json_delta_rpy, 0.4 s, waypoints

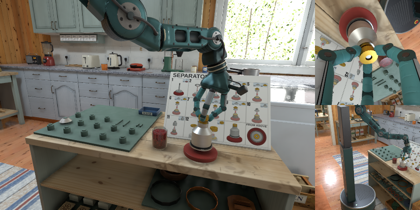R 475 -357 144, -13 21 -97, -47 85 25, 26, tips 0 -21 151, 19 11 152, -18 10 151. Base. Camera -102 -421 340, 89 37 -28, 39 -92 3

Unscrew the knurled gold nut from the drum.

{"arm": {"position": {"x": -0.2, "y": 0.6, "z": 1.7}, "rotation": {"roll": 0.0, "pitch": -0.2, "yaw": 12.7}, "grip": 0.07, "thumb": {"thumb_x": 0.0, "thumb_y": 21.4, "thumb_z": -10.8}, "index": {"index_x": -26.0, "index_y": -15.0, "index_z": -17.4}, "middle": {"middle_x": 25.0, "middle_y": -13.0, "middle_z": -15.5}}, "base": {"forward": -0.1, "left": 0.0, "turn_left": 0.0}}
